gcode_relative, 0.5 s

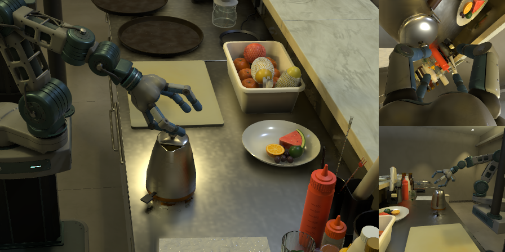R 286 497 244, 22 77 -60, 16 58 80, 82, tips 0 -45 156, 57 0 157, 0 56 157, -56 0 157. Camera 1668 256 1169, -82 15 -56, 15 99 5

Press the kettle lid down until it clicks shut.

G91 G1 X0.2 Y0.3 Z3.5 A0.0 B0.0 C0.0 S125.1
M100 (thumb) 0.0 -9.9 -2.8
